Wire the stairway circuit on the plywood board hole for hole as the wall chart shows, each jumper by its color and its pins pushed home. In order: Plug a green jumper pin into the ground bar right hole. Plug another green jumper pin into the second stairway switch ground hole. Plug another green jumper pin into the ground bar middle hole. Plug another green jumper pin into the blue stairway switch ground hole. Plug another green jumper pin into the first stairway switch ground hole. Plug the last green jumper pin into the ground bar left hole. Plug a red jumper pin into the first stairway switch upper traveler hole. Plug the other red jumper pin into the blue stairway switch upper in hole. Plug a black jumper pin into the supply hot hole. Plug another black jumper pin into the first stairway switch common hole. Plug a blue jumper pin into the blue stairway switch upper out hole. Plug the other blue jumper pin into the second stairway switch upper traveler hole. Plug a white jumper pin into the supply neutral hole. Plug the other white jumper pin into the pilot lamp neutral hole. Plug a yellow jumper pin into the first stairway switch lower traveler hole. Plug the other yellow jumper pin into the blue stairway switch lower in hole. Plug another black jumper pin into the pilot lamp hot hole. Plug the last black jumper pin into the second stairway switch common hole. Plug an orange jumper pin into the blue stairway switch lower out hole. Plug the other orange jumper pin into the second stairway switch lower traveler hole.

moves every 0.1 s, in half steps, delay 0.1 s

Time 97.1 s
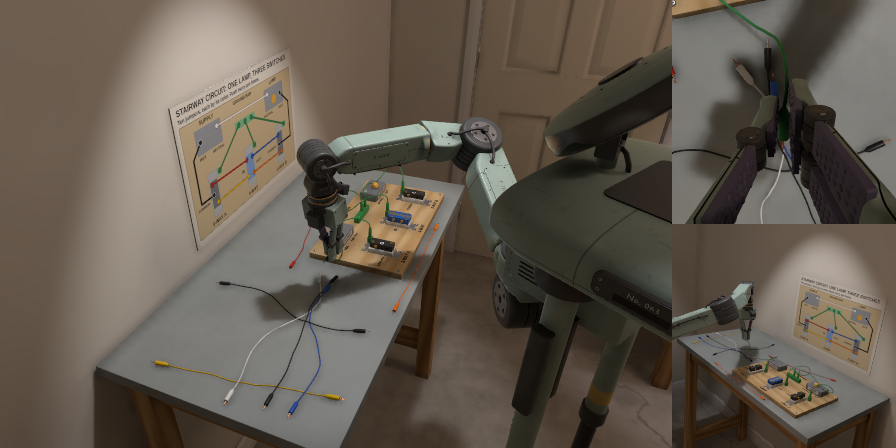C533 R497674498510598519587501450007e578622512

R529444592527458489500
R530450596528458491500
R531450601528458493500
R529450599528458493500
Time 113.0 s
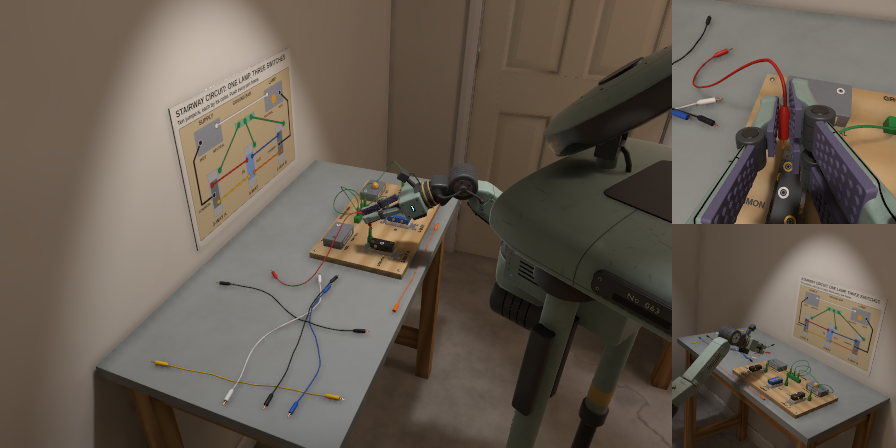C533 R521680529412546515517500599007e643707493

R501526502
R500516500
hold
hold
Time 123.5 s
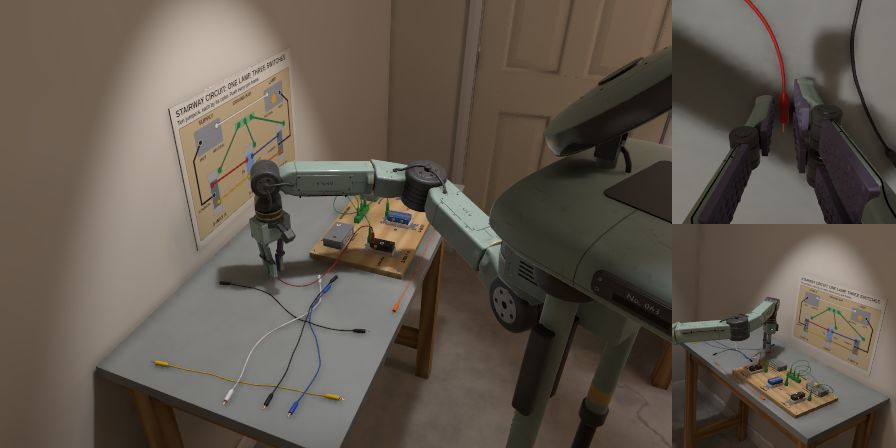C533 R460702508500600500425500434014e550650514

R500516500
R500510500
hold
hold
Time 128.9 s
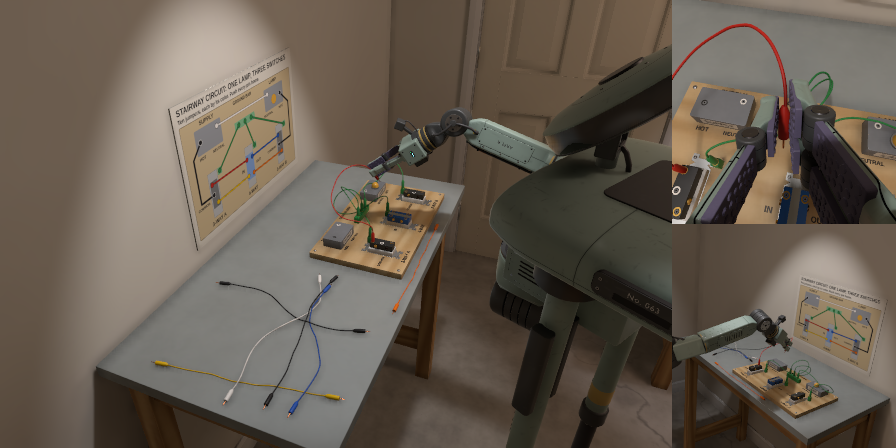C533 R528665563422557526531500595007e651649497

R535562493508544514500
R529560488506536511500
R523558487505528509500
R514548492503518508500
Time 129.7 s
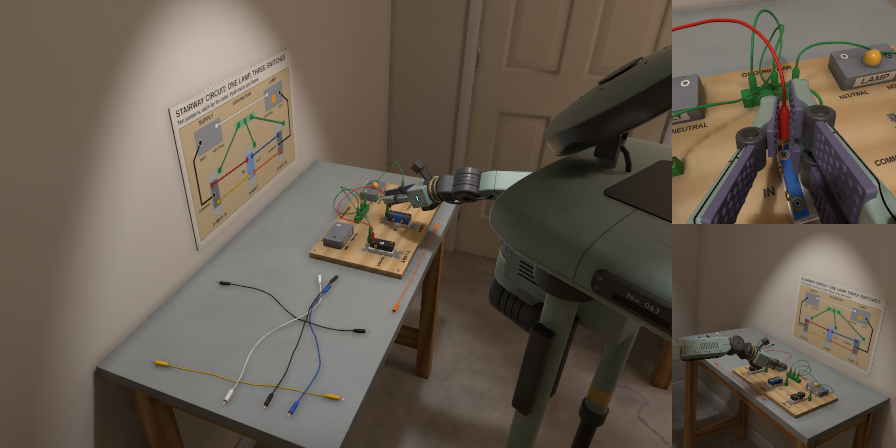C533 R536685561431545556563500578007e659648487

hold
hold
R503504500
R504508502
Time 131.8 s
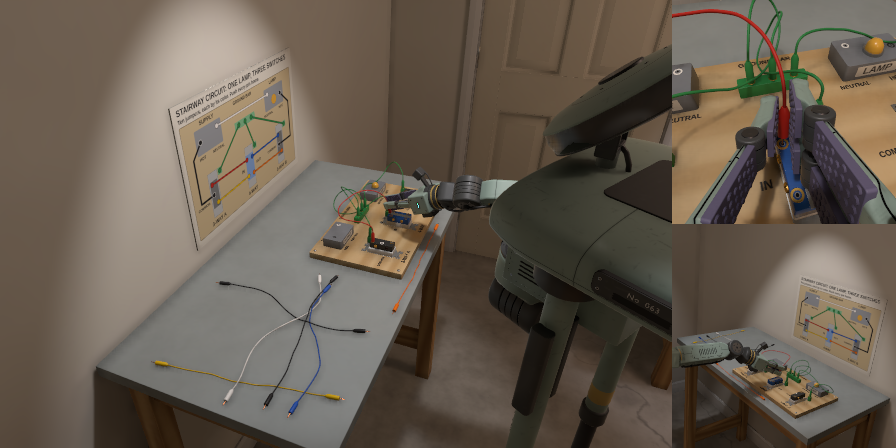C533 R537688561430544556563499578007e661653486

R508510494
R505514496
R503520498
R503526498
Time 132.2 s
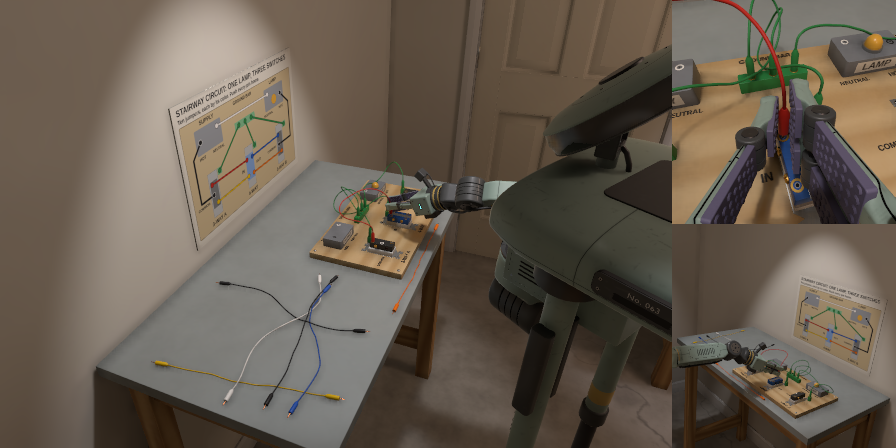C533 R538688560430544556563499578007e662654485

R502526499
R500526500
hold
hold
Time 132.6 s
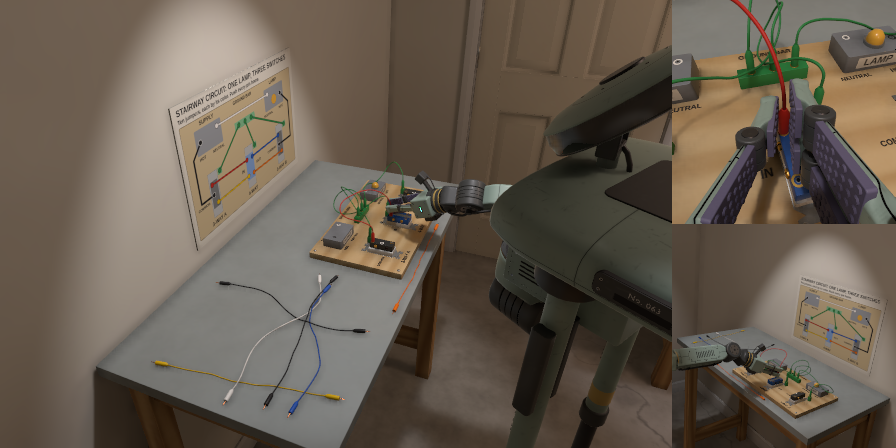C533 R538690559430543557563499578007e662656485

hold
R500510500e494478502
R500502500496500498510
R502500499496500498506
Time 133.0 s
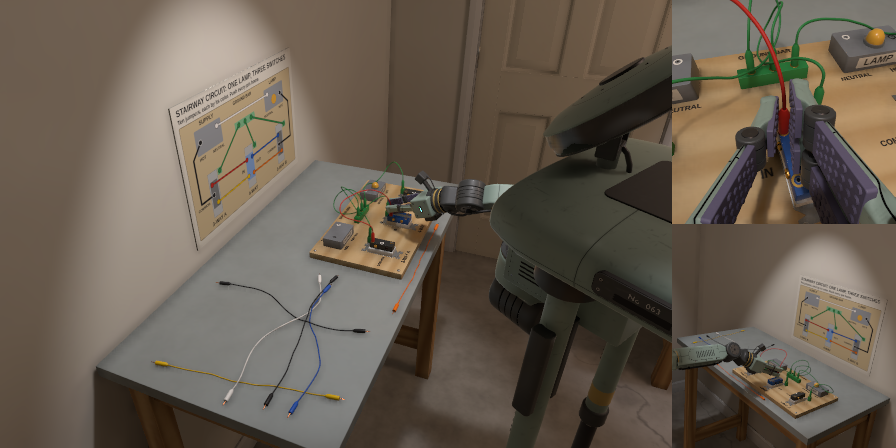C533 R538690559430544556563500578009e662654485

hold
hold
hold
R503498498
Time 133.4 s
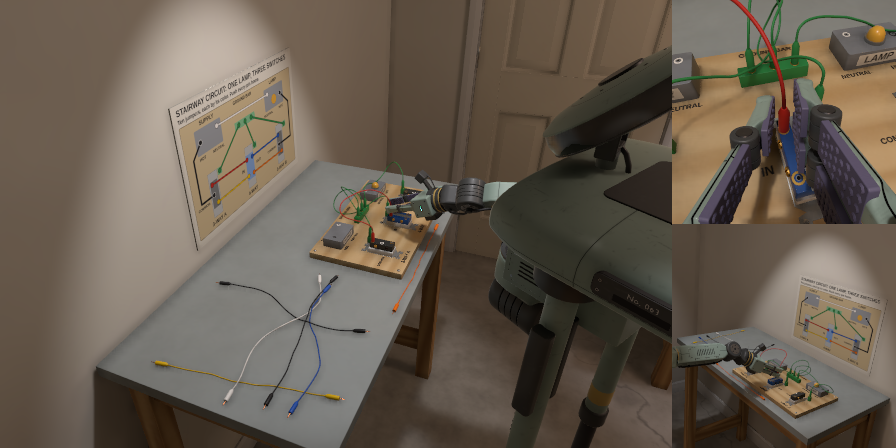C533 R539690559430545556563500578013e662652485

R509494493
R519488485
R524484481
R516490488e515508480
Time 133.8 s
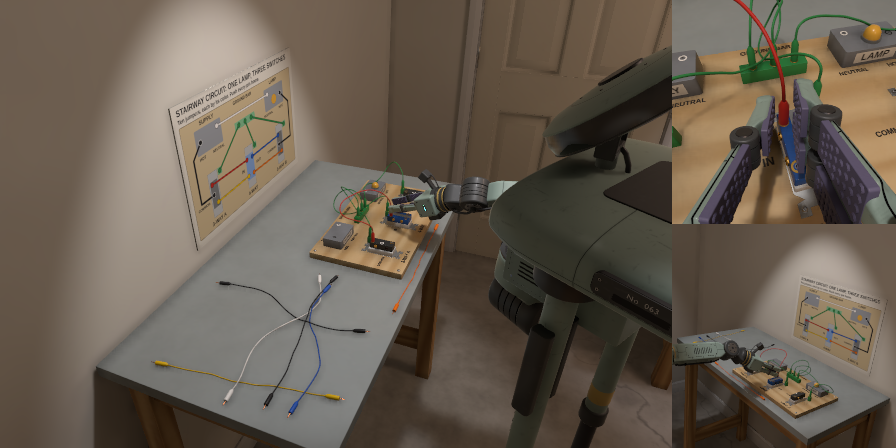C533 R542688557430545556563500578014e664649480

Re510546497
R501502502e508570504
Re502576506
Re501578504
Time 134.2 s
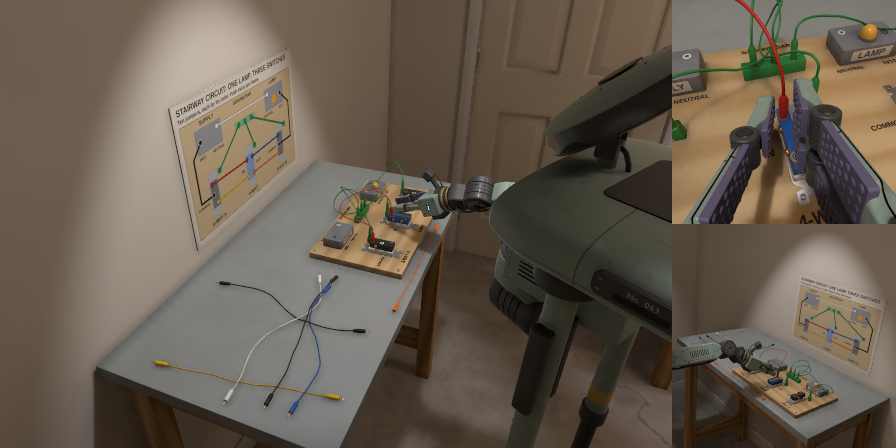C533 R543687556430545556563500578013e666661480

Re494580505
Re494580505
Re487582506
R500500500500500500503e479580506
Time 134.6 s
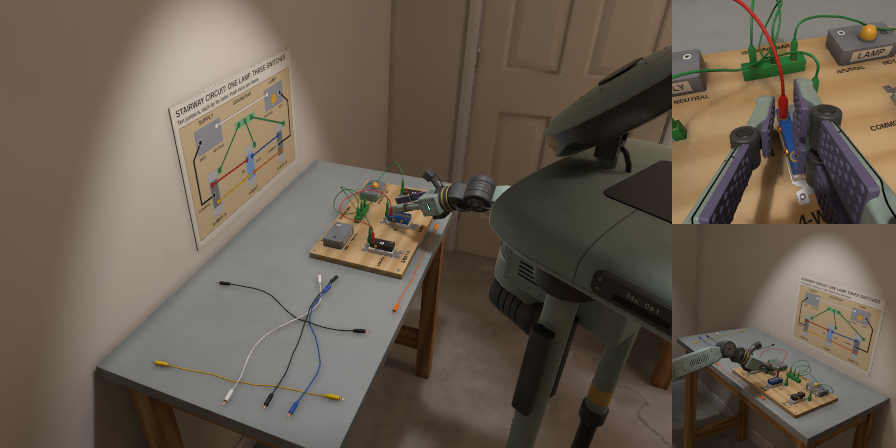C533 R543687556430545556563500578013e664678481

R503492498498500497500e485544507
R508488494495500494500e495500507
R509474493490500487500e500442516
R511460491484500480500
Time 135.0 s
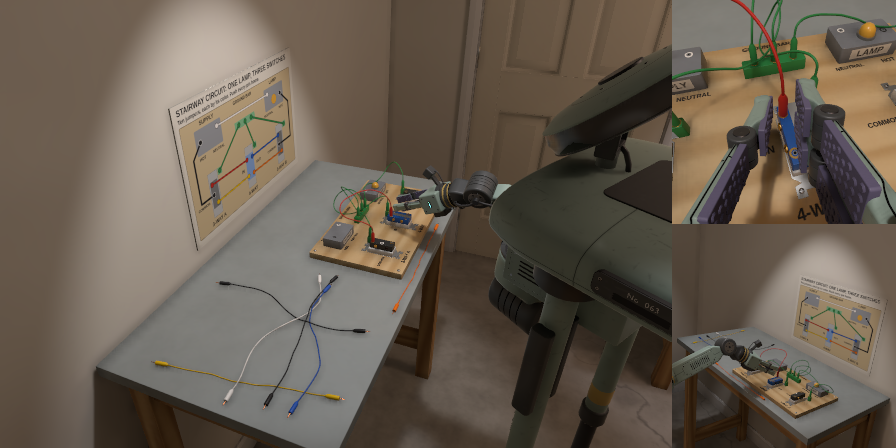C533 R544684555433551554562500578017e663679483

R507446489478498469500
R500438487473494463500
R486436478473486463500
R472446468477476467500
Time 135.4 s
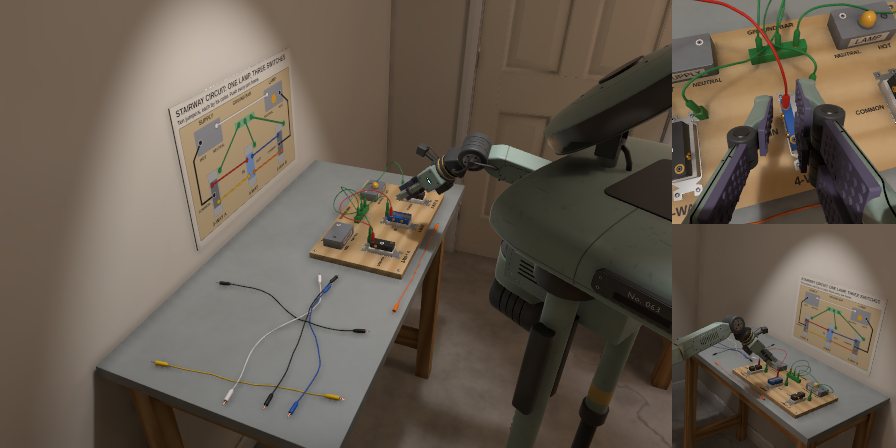C533 R544672552445574540559500581017e657654492

R458458457483464472500
R448474447489456476500
R440486440491450479500
R436494438494448479500
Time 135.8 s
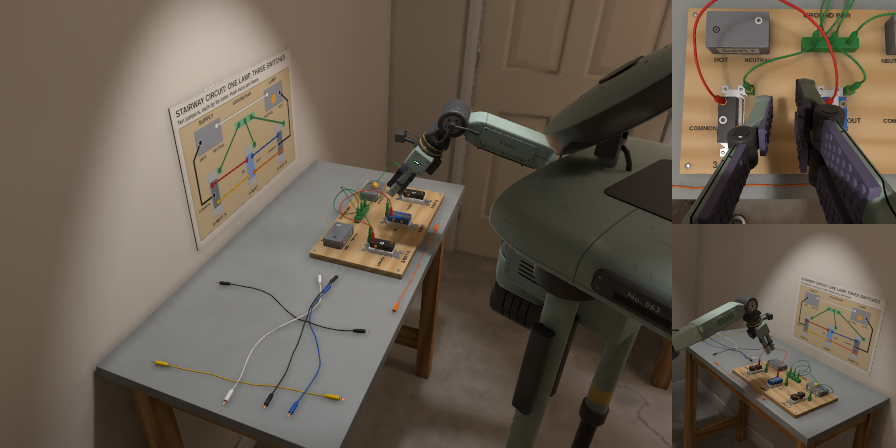C533 R534666541452586516531499595017e643644502

R439498439497450480500
R437500435498448478500
R436502438498448478500
R436504438501450479500
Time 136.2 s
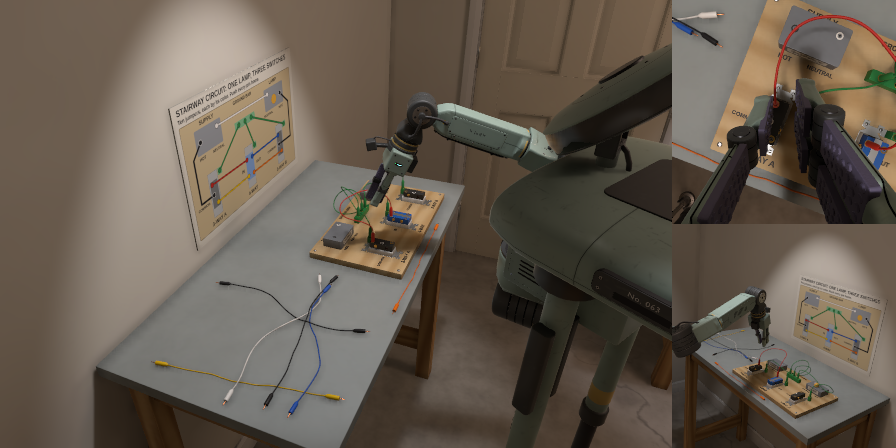C533 R521665528463593499494499600017e626639511

R441510442504450479500
R446518444505448481500
R452536451508450481500
R455550456510448480500
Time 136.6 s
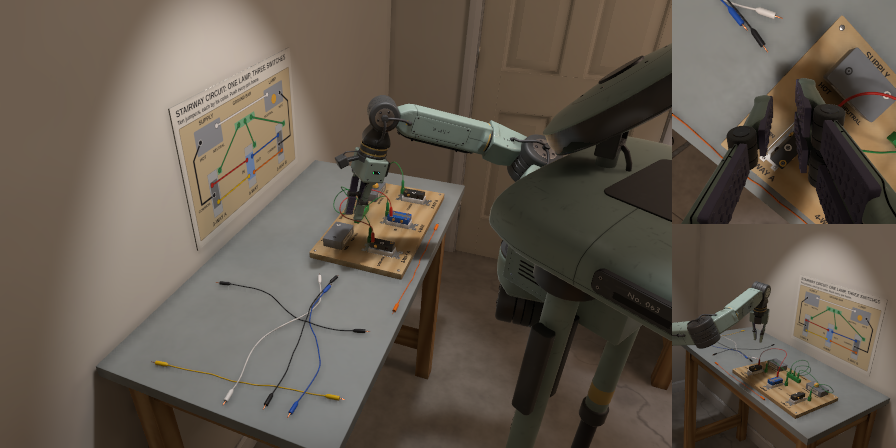C533 R509670517480598492458499591017e608636517

R459562461511450481500
R462570464512448483500
R468566469513454487500
R473556473511460489500
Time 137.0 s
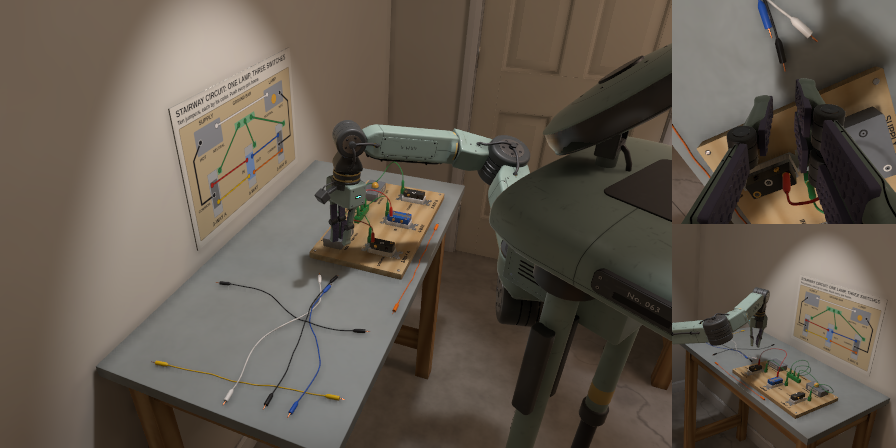C533 R501683509495600495428500570016e593638520

R478542479509470493500
R486528486506480495500
R492514493503490498500
R499506498502496499500
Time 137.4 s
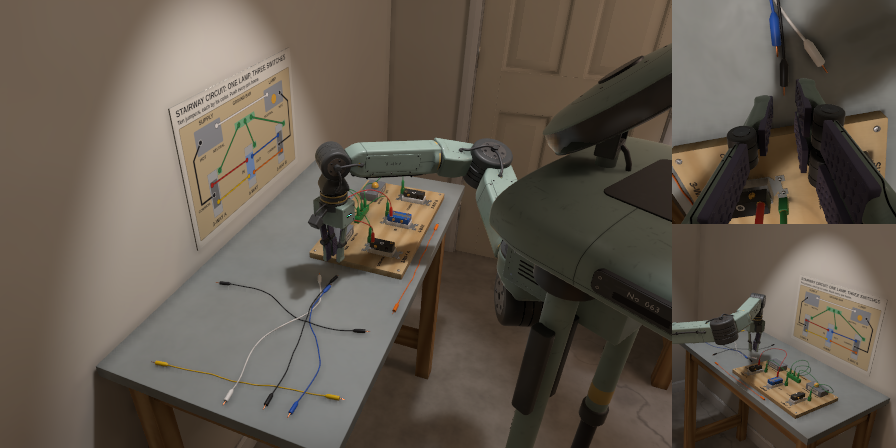C533 R498690506500600500418500557016e586639520

hold
R500500500
hold
R498506497
R495516494
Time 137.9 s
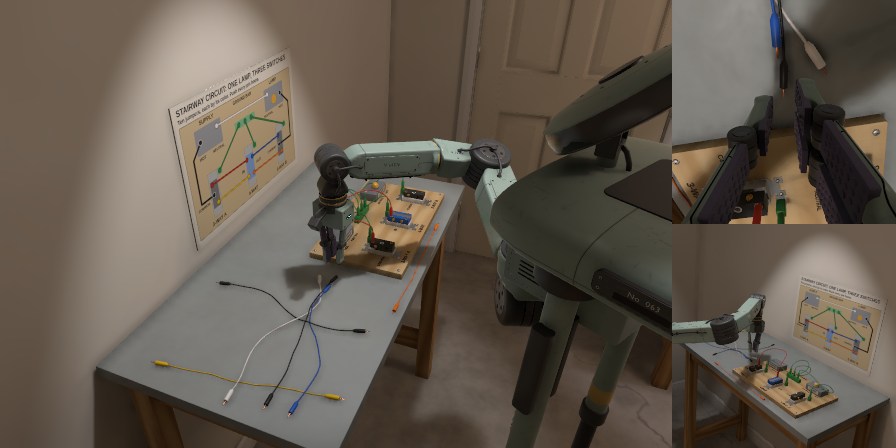C533 R497690506500600500418500557016e586640520

R492532486
R488544481500502500500
R489548483
R492546486
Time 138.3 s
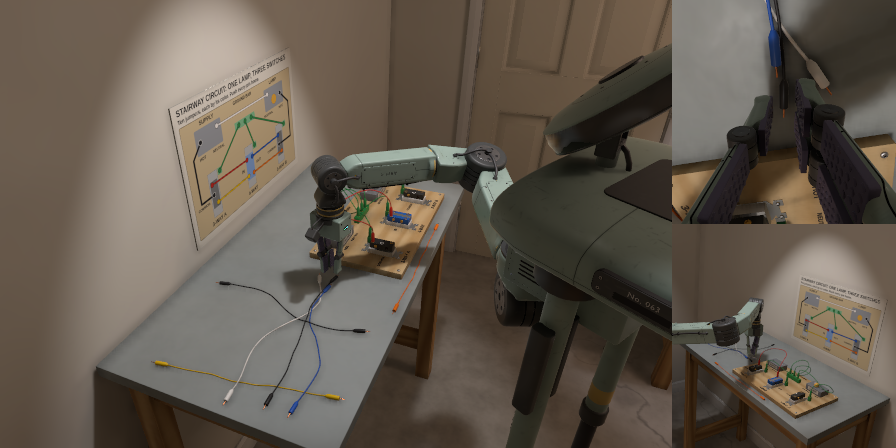C533 R495699502500600500418500557017e583643521

R494536492
R498526497
R500518500
R500512500
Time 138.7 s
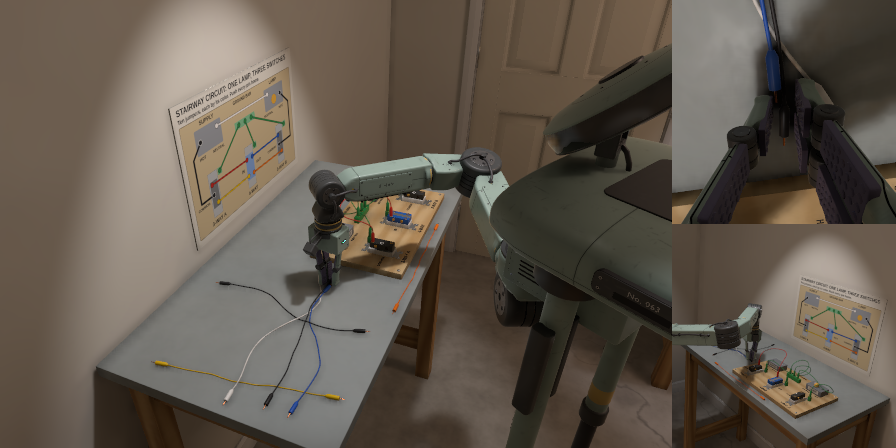C533 R495704501500600500418500557016e583645522

hold
R500508500500500500484
hold
R500506500
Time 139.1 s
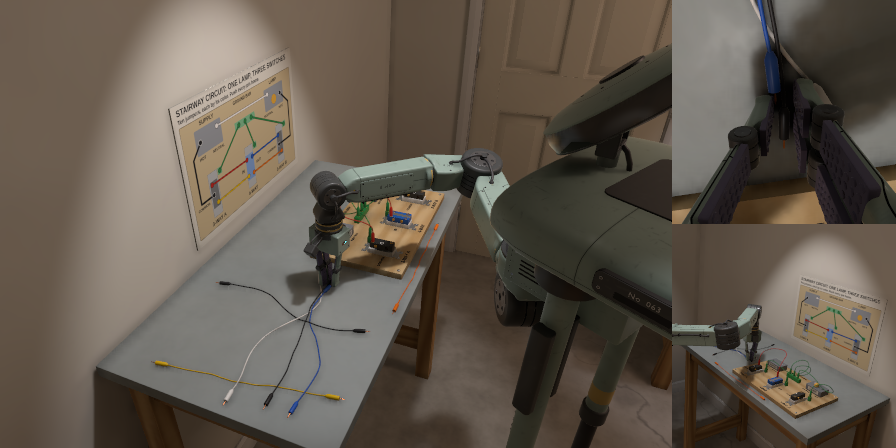C533 R494705501499600500418499557010e583646522

hold
hold
hold
hold
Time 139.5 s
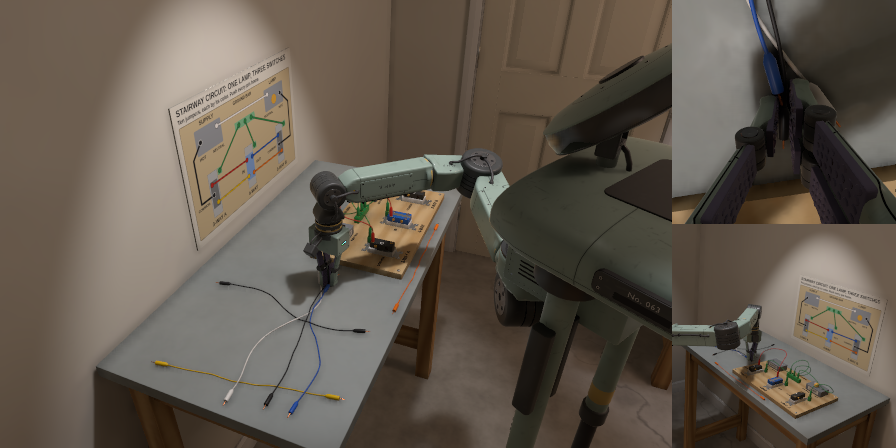C533 R494705501499600500418499557008e583646522

R502496499
R502486499
R502470499
R500456500
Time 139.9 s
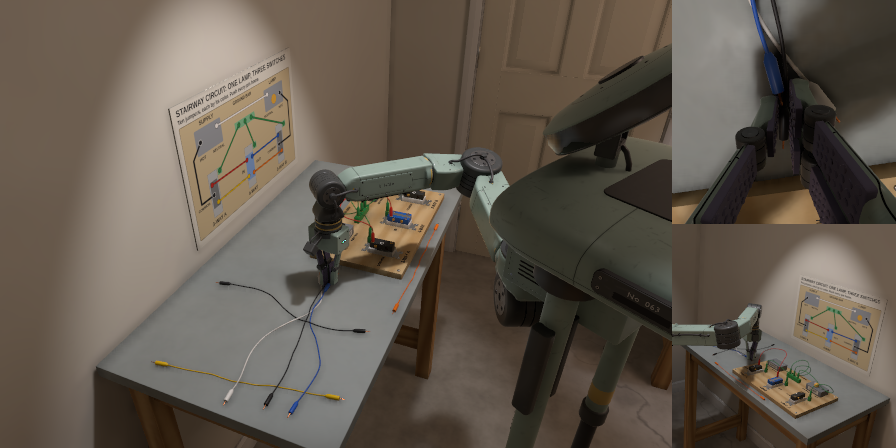C533 R494702501500600500418500557007e583644521

R501458502
R500468500
R500482500
hold
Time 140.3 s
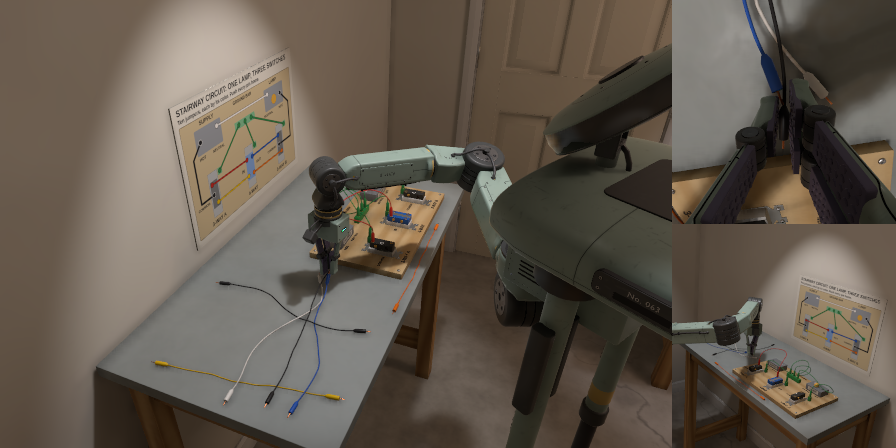C533 R495695501500600500418500557007e583641520

hold
hold
hold
hold
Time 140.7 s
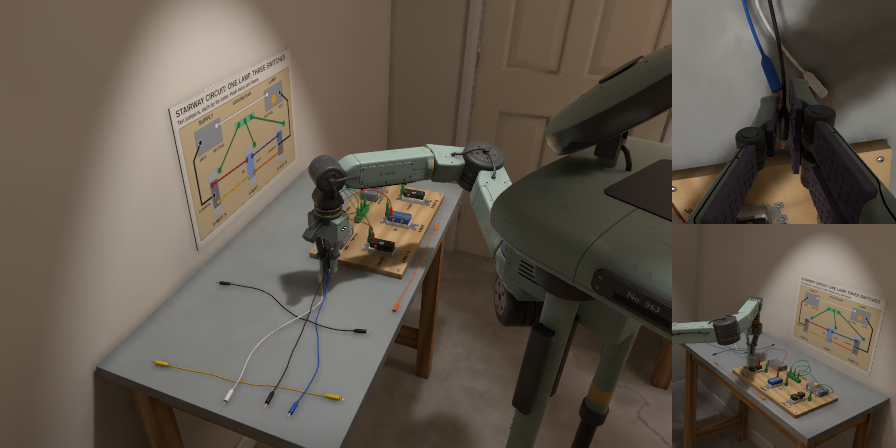C533 R495695501500600500418500557007e583641520

hold
hold
hold
hold
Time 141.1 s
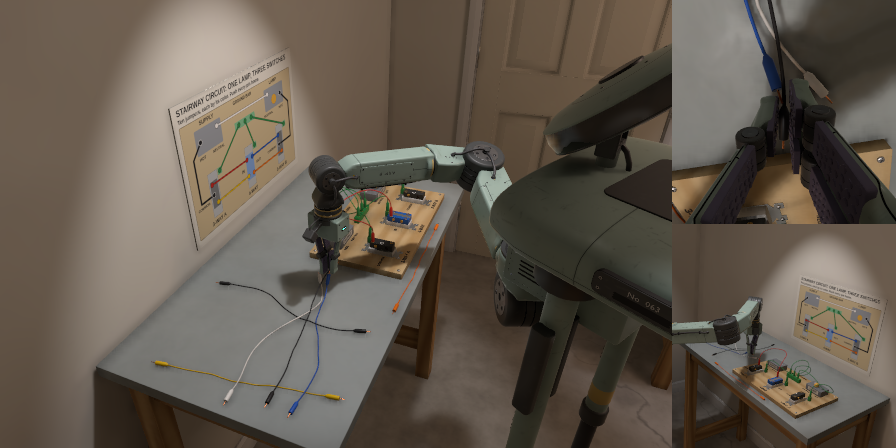C533 R495695501500600500418500557007e583641520

hold
hold
hold
hold
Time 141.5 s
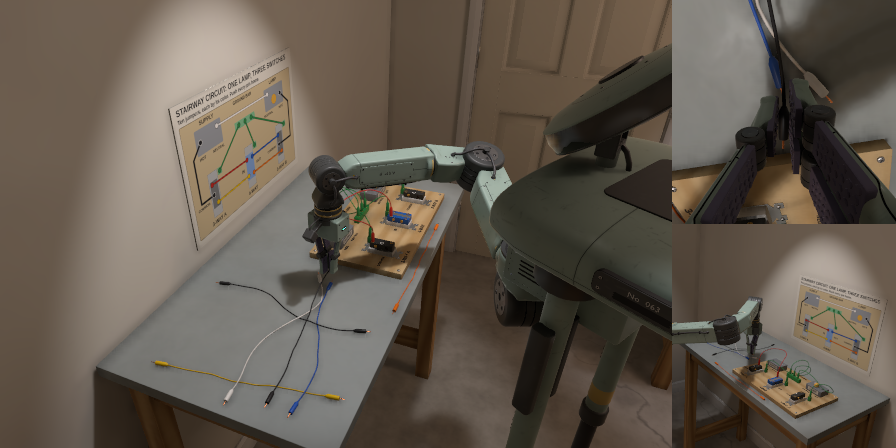C533 R495695501500600500418500557007e583641520

hold
R498488497498504501500
R495474491497506502500
R492452483494510505500
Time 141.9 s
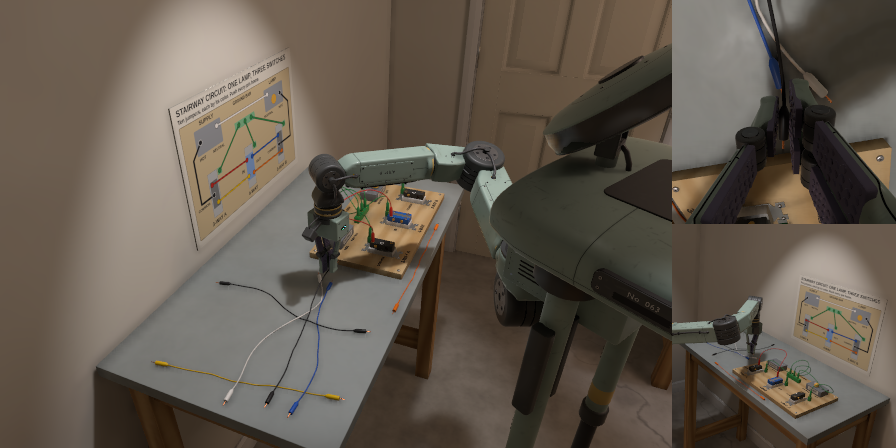C533 R494692500499600499419500559007e583640520

R487434477488516507500
R484418470483520511500
R480412462480522513500
R478410459477522516500
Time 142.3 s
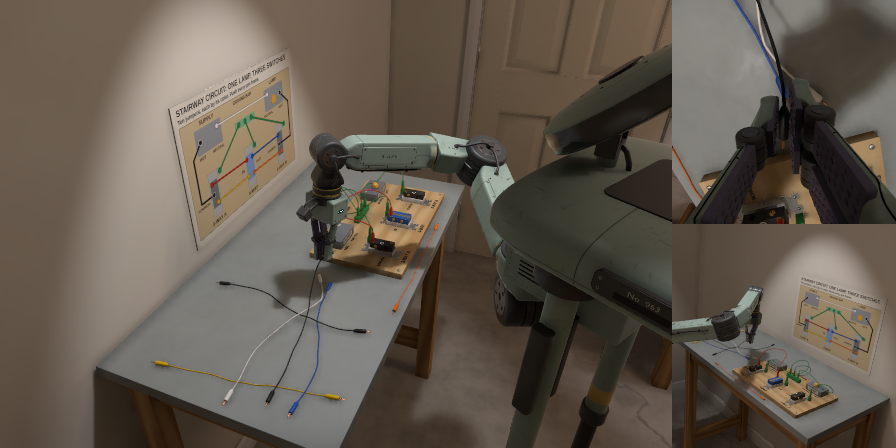C533 R491676494491599489428501569007e583636519

R477414457474520515500
R477414457472522517500
R477414457472522517500
R475412456472522517500
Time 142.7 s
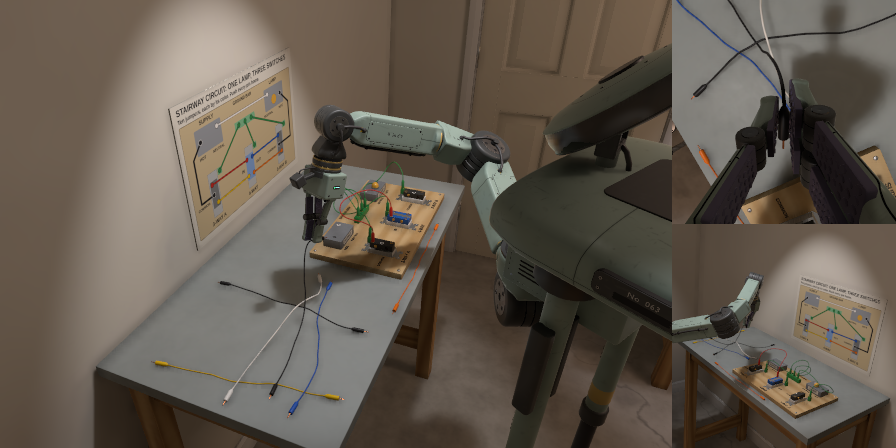C533 R486658485476594474439507579007e583633518

R477414455471522515500
R477414455471522515500
R477414457472522517500
R475412456472524517500
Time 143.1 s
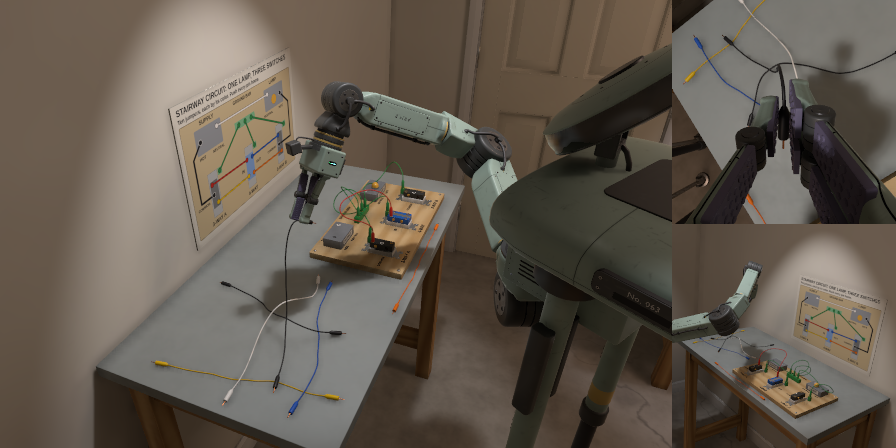C533 R481640476461584461451517586007e583630517

R475412456474524515500
R475412456476524514500e483498495
R477410457477524513500e481496495
R481418472481526512500e489488493
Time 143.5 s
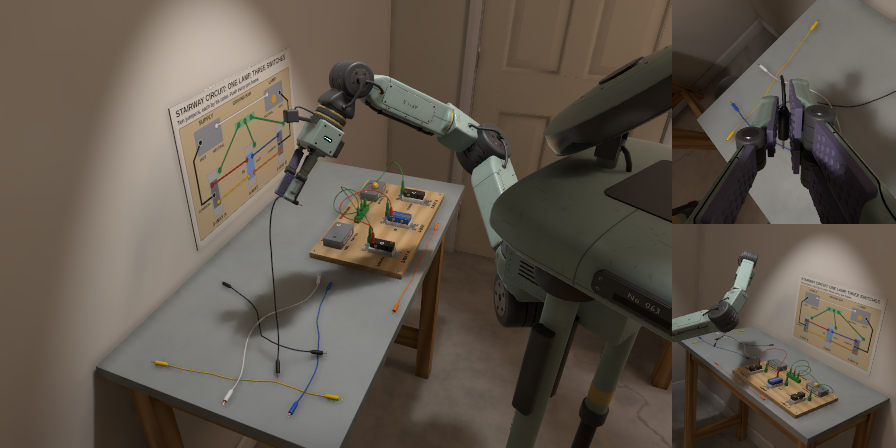C533 R476621467446572456464529589007e581628515

R488428491485528510500e498492497
R500452520487528510500e517506505
R510480548489526509500
R517512570492528509500
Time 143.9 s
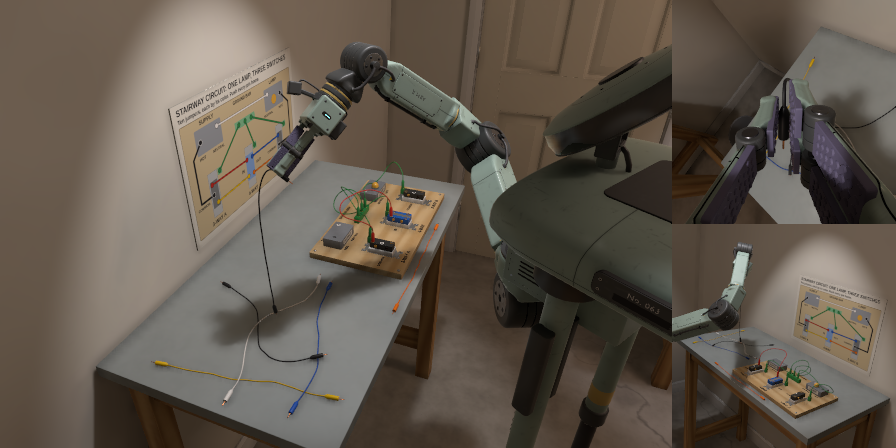C533 R476611470433564461480535592007e584627516

R523538581495528507500
R523562581499528506500
R522576577504528505500
R523582571507528502500
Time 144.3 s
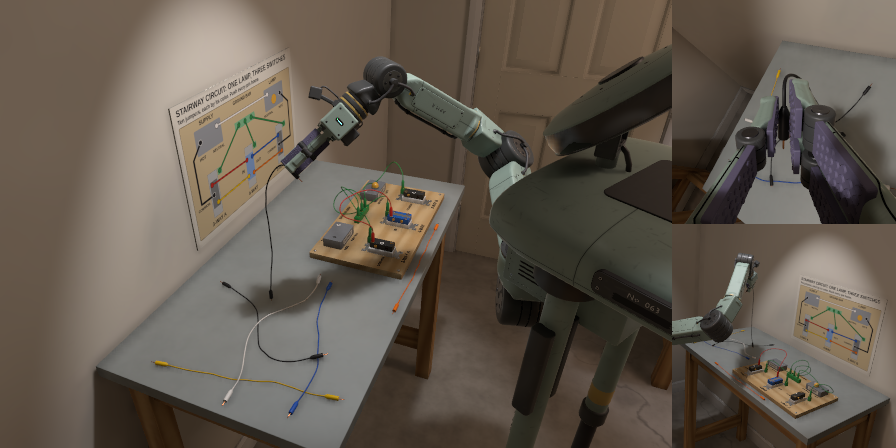C533 R480622487424560475498536593007e600636518

R523584571511528501500
R523584571514528502500
R523584571517528502500
R524584573517528502500
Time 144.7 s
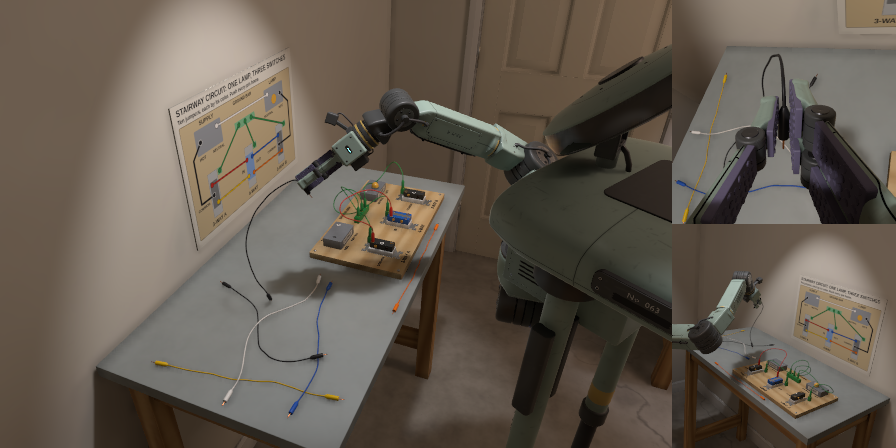C533 R485640502420559497516527595007e615641517

R523582571517528502500
R523582571518528504500
R524584573519528505500e546528487
R523582571521526507500e538534490
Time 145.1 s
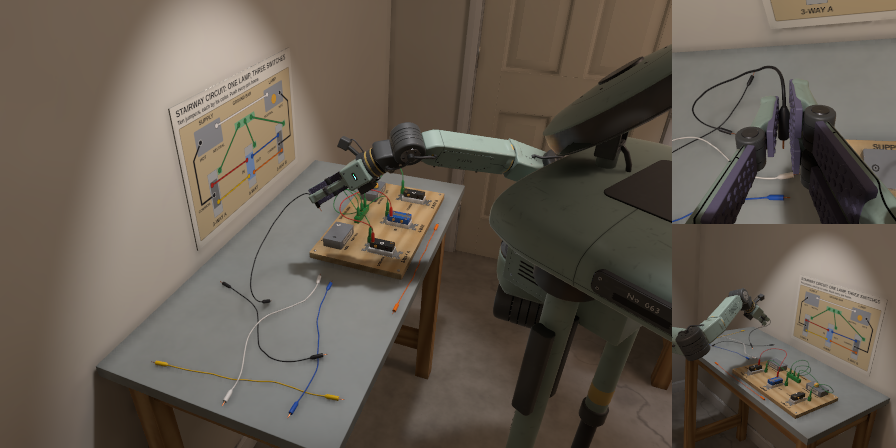C533 R490657517420556521535516593007e626646513

R523582571522526505500e529542495
R523580568522526505500e522550498
R522576564519524505500e514562502
R516568553517518505500e511562501
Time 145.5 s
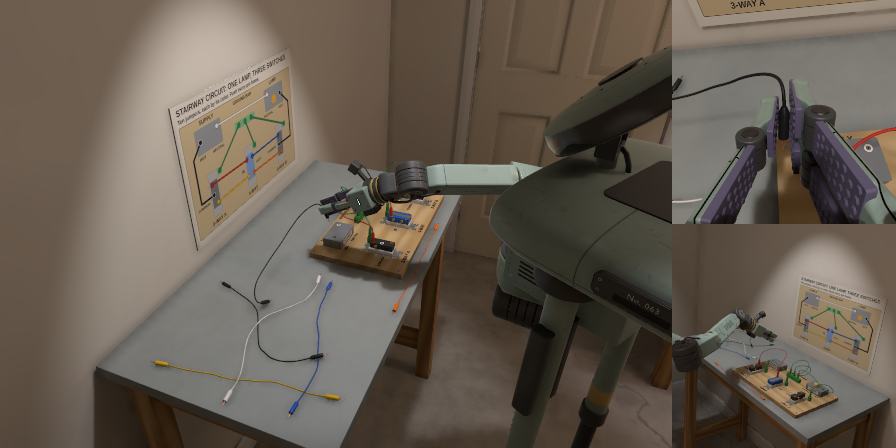C533 R495674531423547542550504587007e631656513

R512558539512514503500
R507548522507508502500
R503536510
R501524504
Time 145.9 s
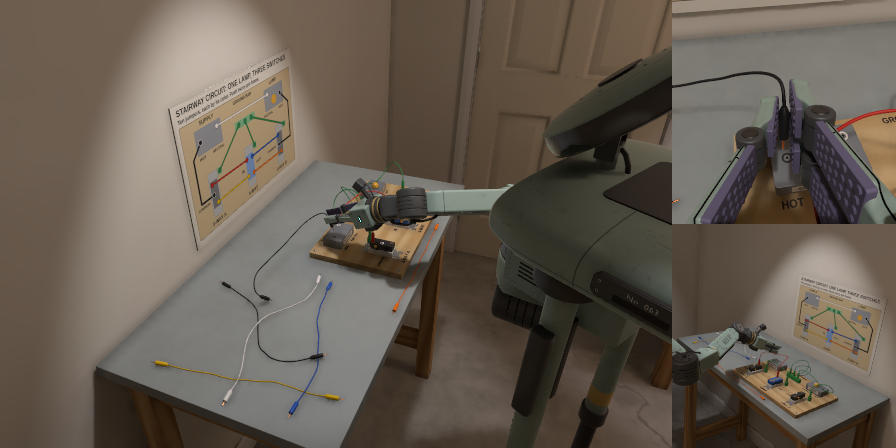C533 R496684536425543550555500583007e632667513

R501514502
hold
R500502500
hold
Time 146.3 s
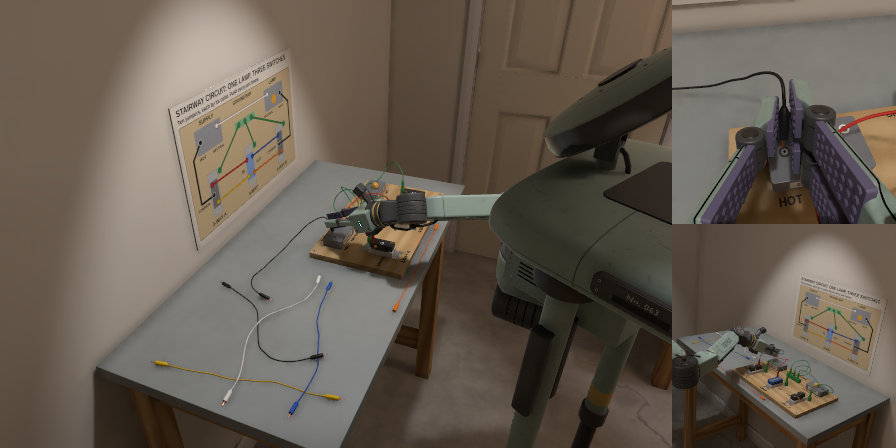C533 R496686537425543550555500583007e632668512

hold
hold
hold
hold
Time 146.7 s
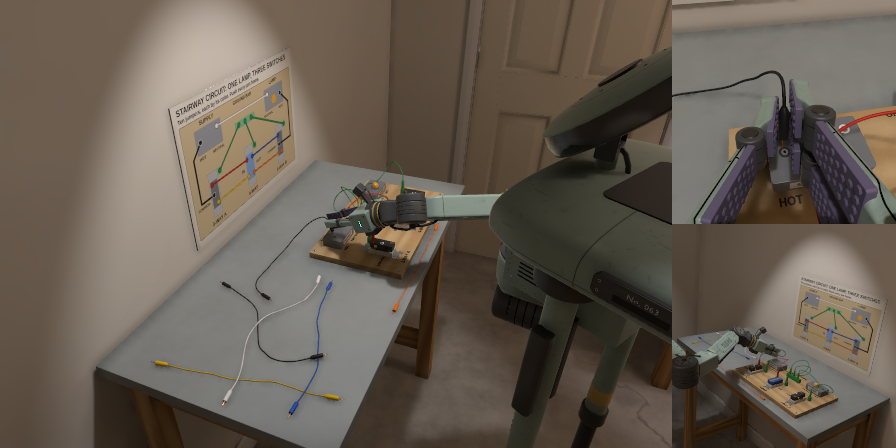C533 R496686537425543550555500583007e632668512

hold
hold
hold
hold
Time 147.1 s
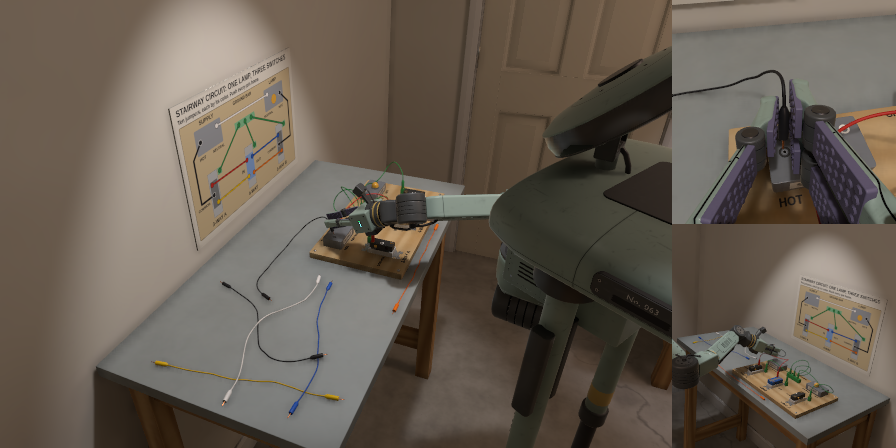C533 R496686537425543550555500583007e632668512

hold
hold
R503504500
R503508500
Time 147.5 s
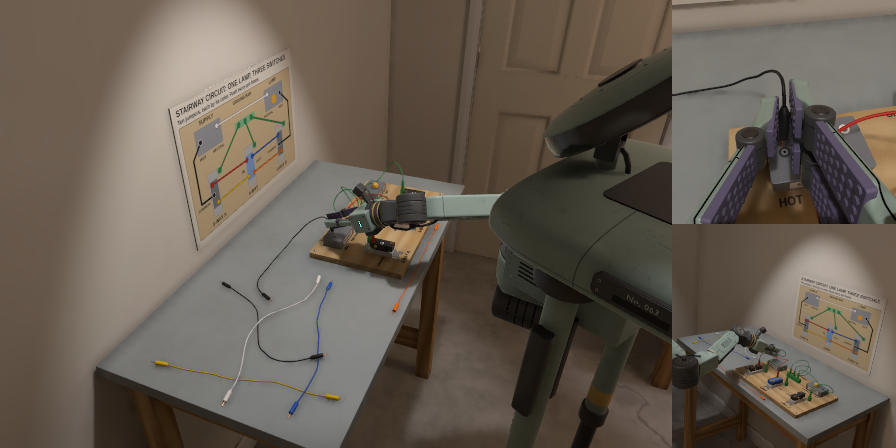C533 R497687537425543550555500583007e633669512

R500510503
R497510502
R497510502
R497508502
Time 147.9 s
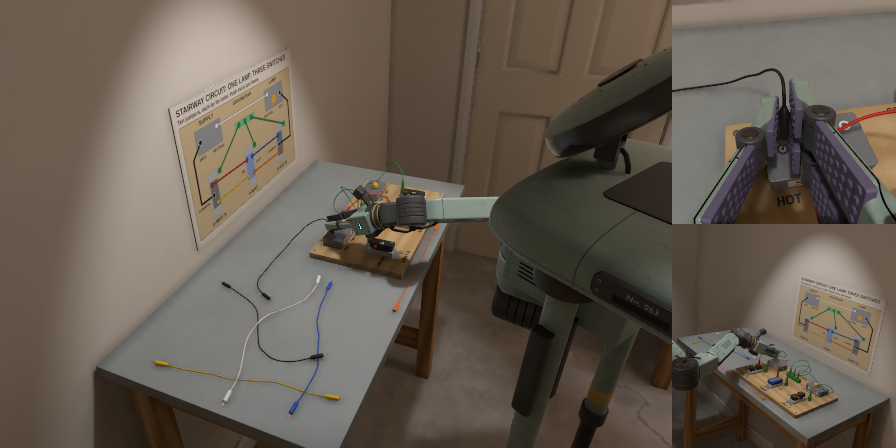C533 R496689537425543550555500583007e632670512

R498506501
R498508501
Re500498500
R498506501500502500500
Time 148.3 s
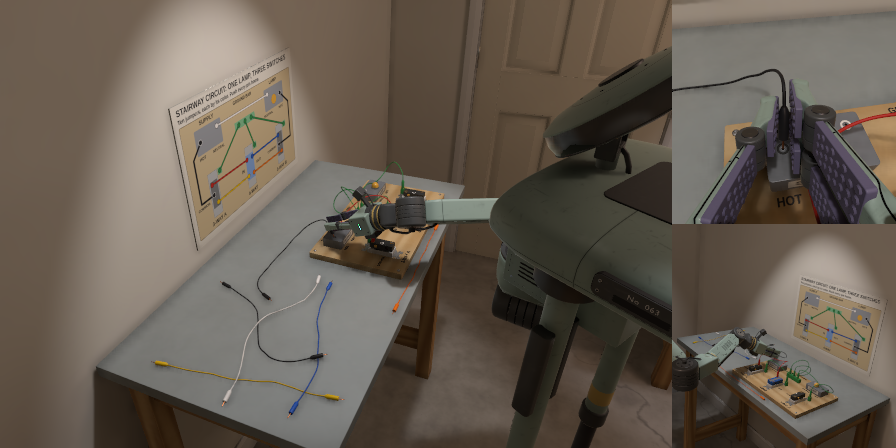C533 R496689537425543550555500583007e632671512

hold
hold
R502506499
R505504496
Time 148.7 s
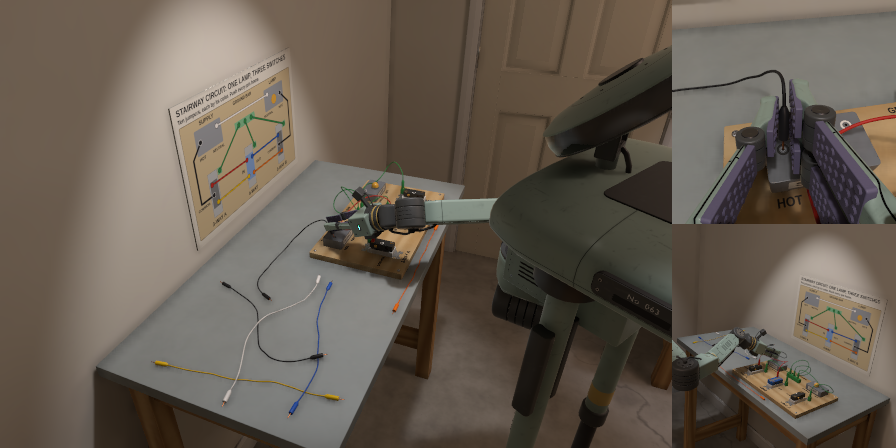C533 R496689537425542550556500583007e632671513

R506504495
R509504493
R511504491
R511504491
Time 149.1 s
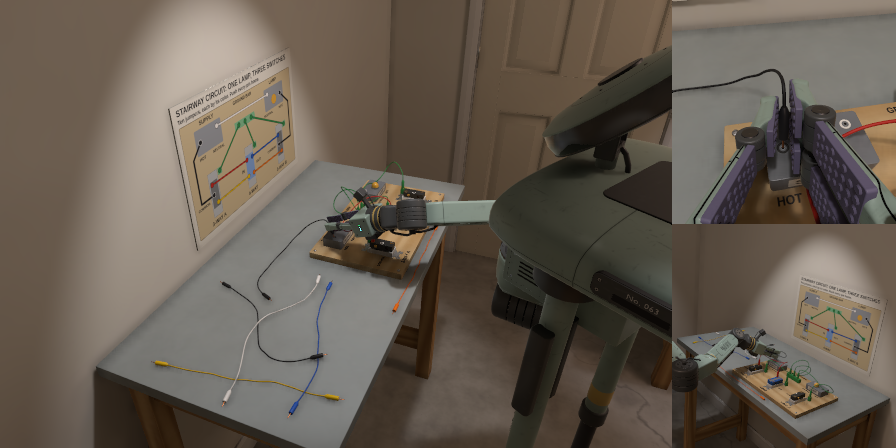C533 R497689537424541551556500583007e633672512

R511506491
R511508491
R508512494
R505516496
